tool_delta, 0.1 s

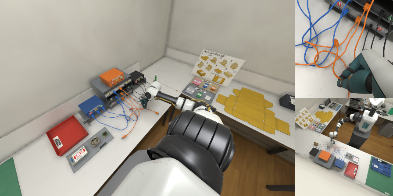R -23 655 481, 7 94 -33, -75 27 60, 0, tips 14 42 126, 17 51 125, 7 44 64, -10 41 57, -22 41 52. Base. Head -50 48. Camera 748, 0 75 67, 100 0 0

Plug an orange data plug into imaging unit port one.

R504486478513495505500t503518493i503485493m500501498r500500499l500501499 B500500500 E501500
